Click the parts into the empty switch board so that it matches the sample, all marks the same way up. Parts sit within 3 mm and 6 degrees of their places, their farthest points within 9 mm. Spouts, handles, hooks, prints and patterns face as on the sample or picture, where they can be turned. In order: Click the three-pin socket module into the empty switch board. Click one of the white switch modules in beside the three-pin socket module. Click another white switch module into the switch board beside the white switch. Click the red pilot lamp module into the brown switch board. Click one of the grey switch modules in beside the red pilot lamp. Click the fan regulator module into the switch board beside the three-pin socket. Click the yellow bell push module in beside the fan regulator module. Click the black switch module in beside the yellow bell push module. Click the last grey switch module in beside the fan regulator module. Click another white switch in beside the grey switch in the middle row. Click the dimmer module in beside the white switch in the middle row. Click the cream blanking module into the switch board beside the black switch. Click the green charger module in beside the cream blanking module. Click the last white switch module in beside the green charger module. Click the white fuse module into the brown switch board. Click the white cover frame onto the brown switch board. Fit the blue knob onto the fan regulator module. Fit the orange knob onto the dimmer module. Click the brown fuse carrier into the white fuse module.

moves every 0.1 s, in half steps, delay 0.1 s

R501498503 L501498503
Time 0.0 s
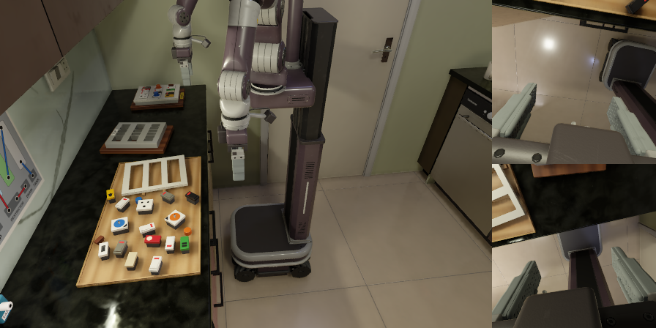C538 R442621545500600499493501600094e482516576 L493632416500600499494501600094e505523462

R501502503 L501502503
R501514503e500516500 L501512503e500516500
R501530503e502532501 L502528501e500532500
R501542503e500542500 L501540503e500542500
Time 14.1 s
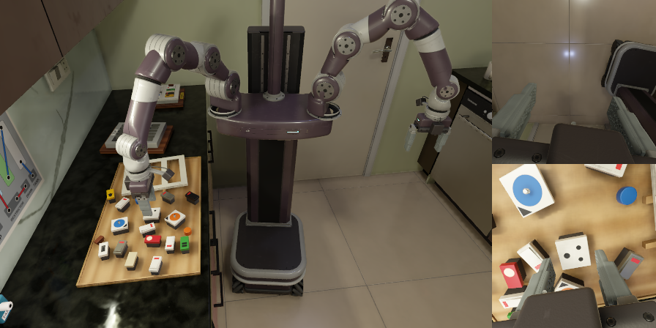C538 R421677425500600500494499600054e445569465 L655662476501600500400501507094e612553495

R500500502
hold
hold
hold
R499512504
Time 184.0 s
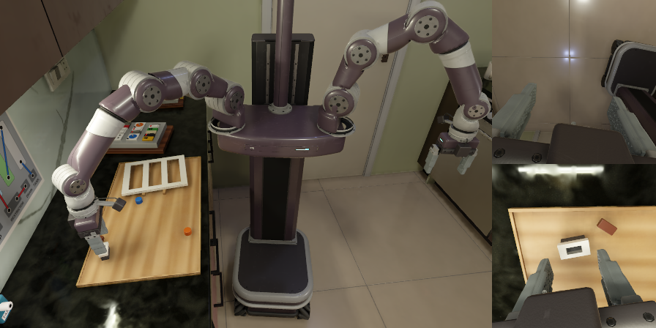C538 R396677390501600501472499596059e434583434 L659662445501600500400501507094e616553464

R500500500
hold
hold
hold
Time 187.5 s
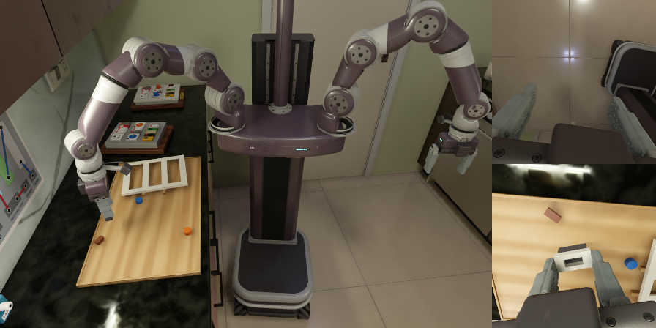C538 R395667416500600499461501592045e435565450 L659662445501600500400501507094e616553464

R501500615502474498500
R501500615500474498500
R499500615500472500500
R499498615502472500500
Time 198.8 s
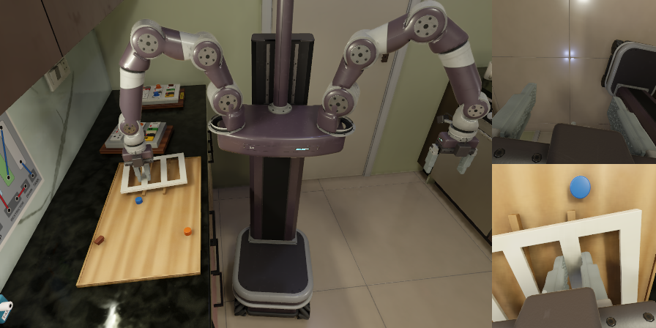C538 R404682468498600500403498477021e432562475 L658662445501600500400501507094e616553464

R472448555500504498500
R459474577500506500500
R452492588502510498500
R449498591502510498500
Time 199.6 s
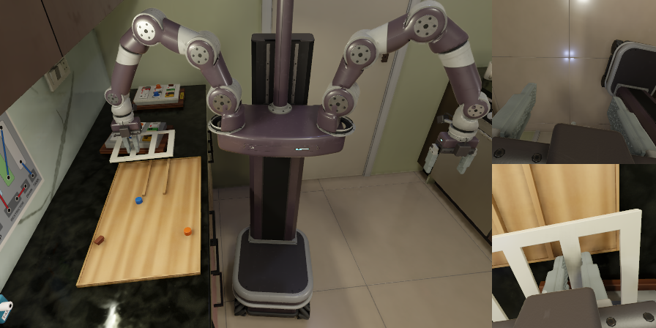C538 R386671501500600499401500488021e428561497 L659662445501600500400501507094e616553464

R452500590502510500500
R452500590502510500500
R452500590502512500500
R452502588502510500500
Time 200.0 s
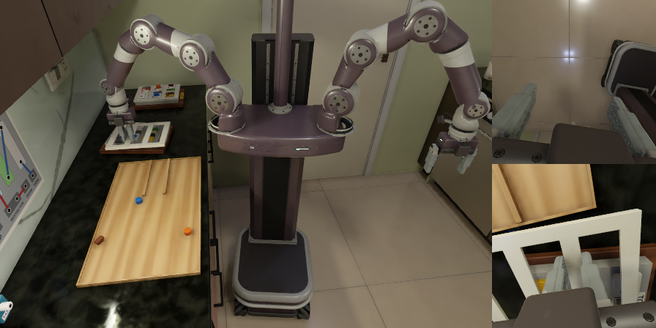C538 R377671518500600499400500495021e424566505 L658662445501600500400501507094e616553464

R458506579502508500500
R465512566502506502500
R478516542502504502500
R489516520
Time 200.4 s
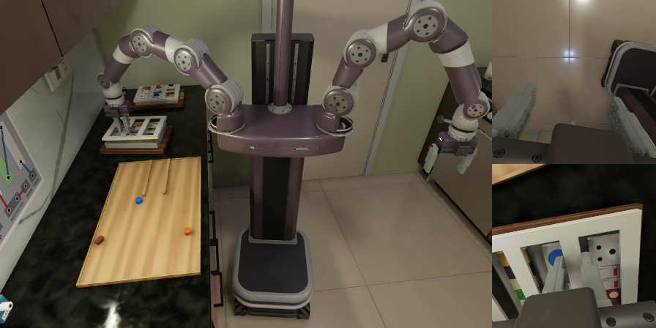C538 R367673537500600499400500501021e419577515 L658662446501600500400501507094e616553464

R497508505
R500502500
hold
R500498498
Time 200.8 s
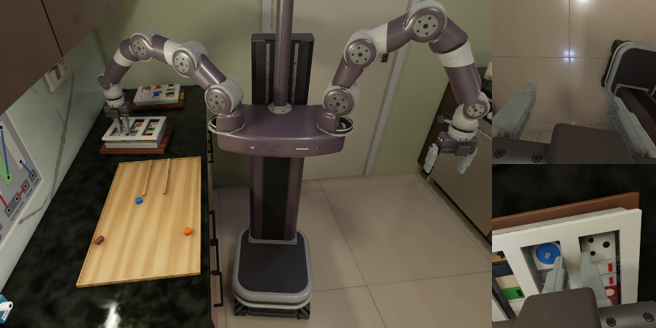C538 R366675538500600500400500502021e418578516 L658662445501600500400501507094e616553464

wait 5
R503498497
hold
hold
hold
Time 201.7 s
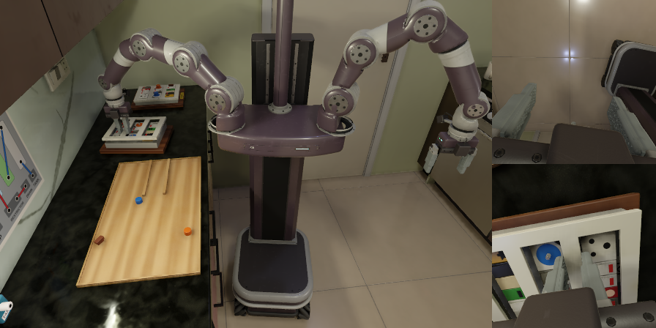C538 R367675538500600500400500502021e418578516 L658662445501600500400501507094e616553464

R500504498
R500512498502500498500
R500514500
R500512500502500500510
R500506500500500502506
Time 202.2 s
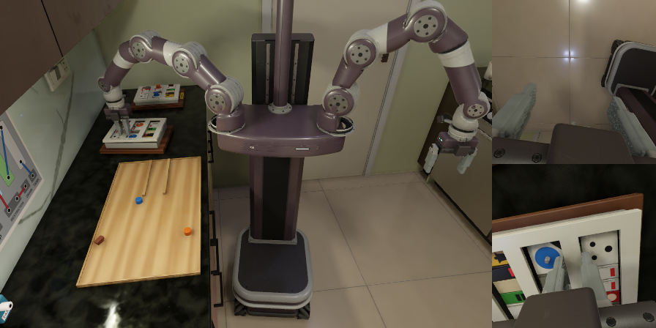C538 R366678538501600500400501502021e417580516 L658662445501600500400501507094e616553464

hold
hold
R500496498
R500484498
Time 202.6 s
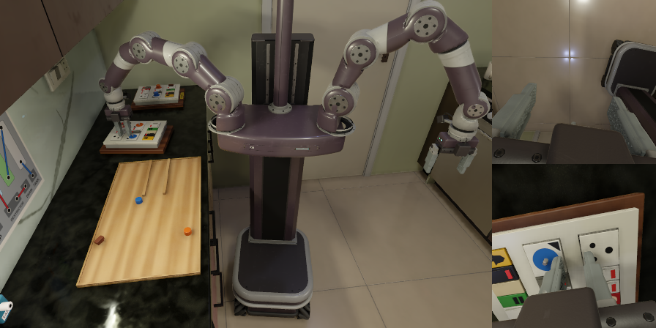C538 R366679538500600500400500502027e417580516 L658662445501600500400501507094e616553464

R502472500
R512476511
R524490522500500500532
R532496532
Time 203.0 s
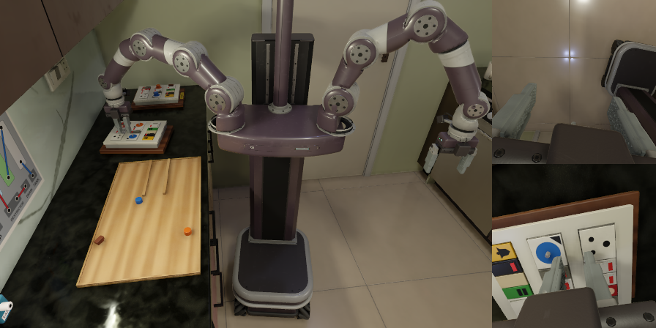C538 R368675540500600500400500502030e420577517 L658662445501600500400501507094e616553464

R537496537
R530496529
R518496518
R510498508
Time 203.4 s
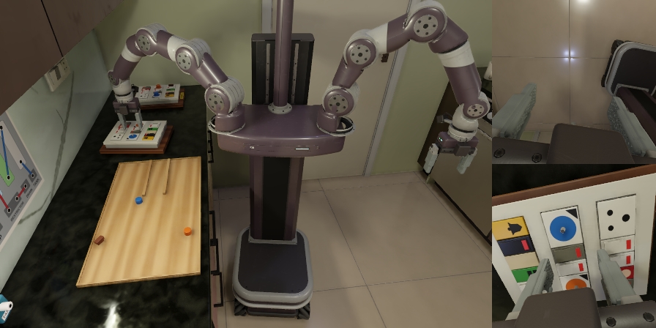C538 R374674546499600500400499502059e423575520 L659662446501600500400501507094e616553464

hold
hold
hold
R500508498500500498500
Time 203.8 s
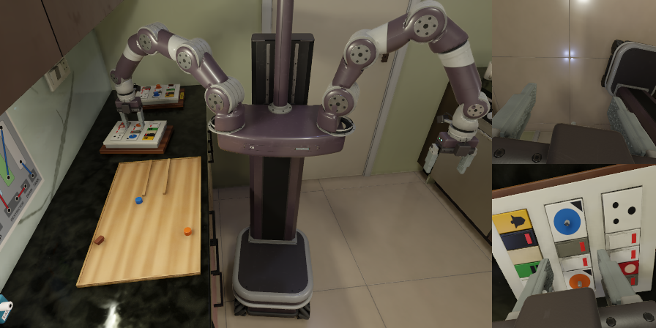C538 R375674548500600500400500502059e423575521 L658662445501600500400501507094e616553464

R500516500
R500522500
R502522498
R502516498
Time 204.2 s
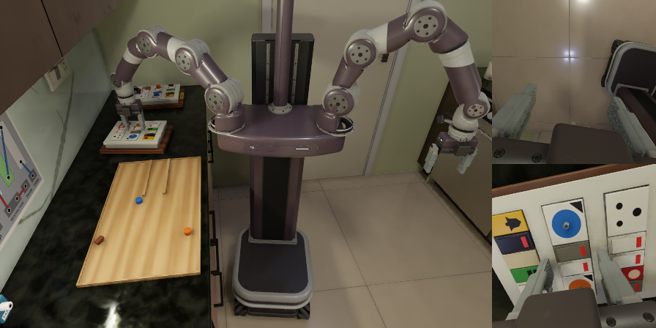C538 R375678548501600500400501502059e422578521 L658662446501600500400501507094e616553464

R500510498
R500504498
R500504498
hold
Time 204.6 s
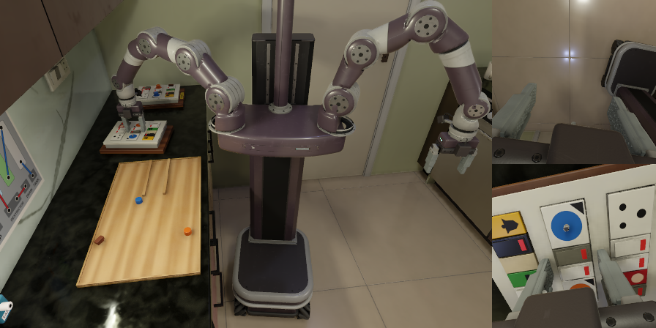C538 R375680548500600500400500502059e422579522 L659662445501600500400501507094e616553464

hold
R500512498
R500520498
R500528498
R500534498
R500534498
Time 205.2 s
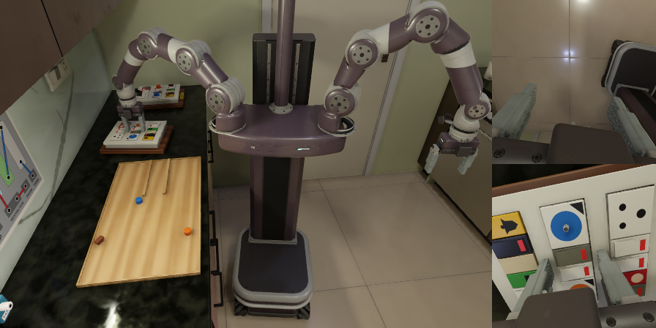C538 R375680548499600500400499502059e421580522 L659662445500600500400500507094e616553464

R500532498
R500520498
R500506498
R500504498
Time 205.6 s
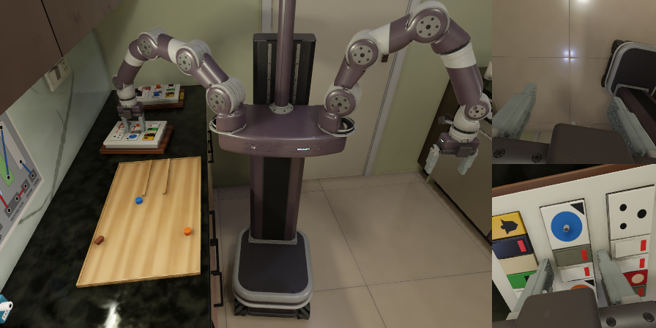C538 R375680548499600500400499502059e422579522 L659662445501600500400501507094e616553464

hold
hold
R501484496
R503466486500500498475
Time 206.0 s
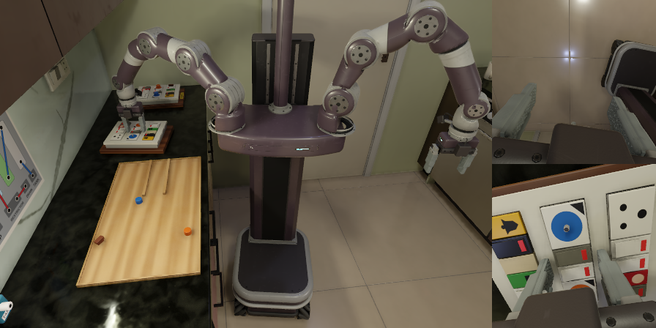C538 R375680548500600500400500502059e422579522 L659662445501600500400501507094e616553464

R511464451
R525476415
R529486398
R530494392
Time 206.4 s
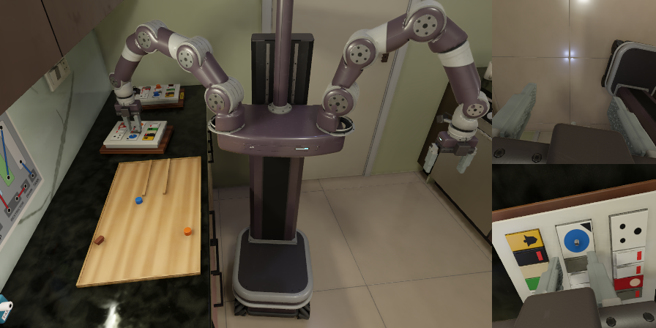C538 R378674538500600500400500502034e424571515 L658661446501600500400501507094e616553464

R530498392
R529500394
R529500394
R530500392
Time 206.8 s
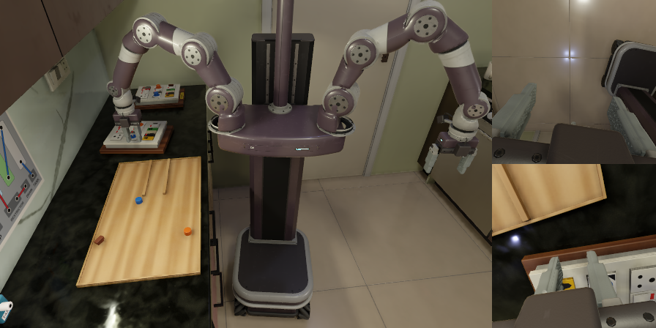C538 R384674515500600501400500502034e427564503 L659662445501600500400501507094e616553464

R530498392
R530500392
R529500394
R529500394
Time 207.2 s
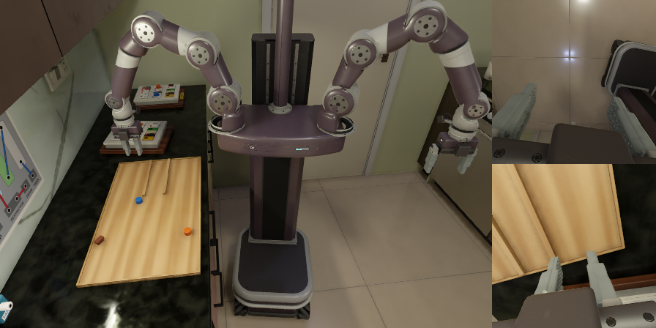C538 R390674492500600501400500502034e430560490 L659662445501600500400501507094e616553464

R529500394
R529500394
R529500394
R527500395498500500500
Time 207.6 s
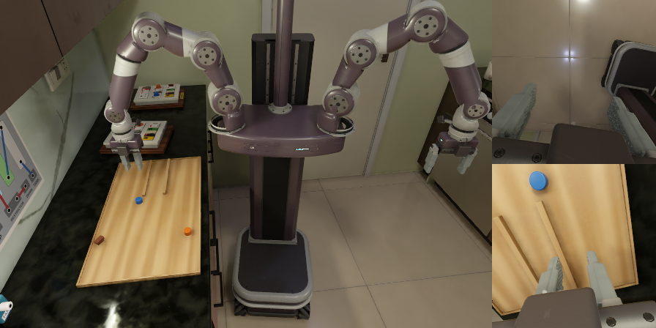C538 R397674469500600501400500502034e433558477 L659662445501600500400501507094e616553464

R525508405
R522518419
R515524448498500500500
R507522477
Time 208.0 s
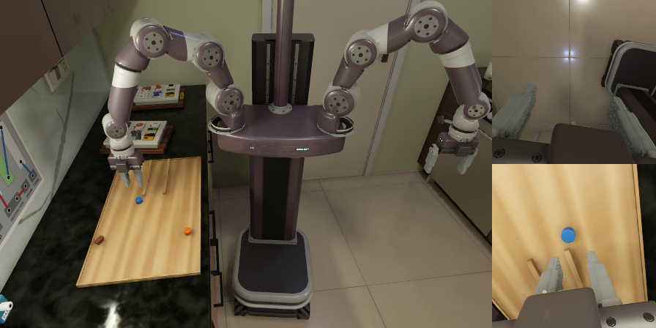C538 R403676448500600501400500502034e436560465 L659662445501600500400501507094e616553464

R501514494
hold
R500500500
hold
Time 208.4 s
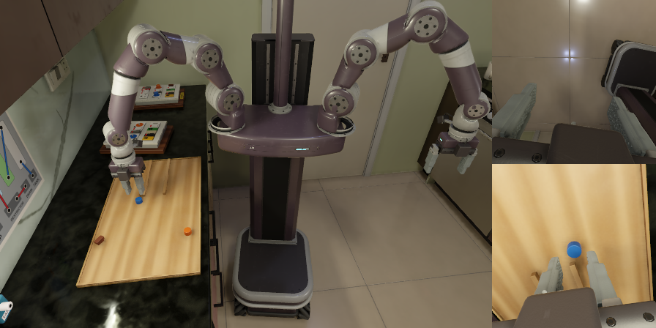C538 R403679445501600500400501502034e435563462 L659662445501600500400501507094e616553464

hold
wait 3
R499500504
hold
hold
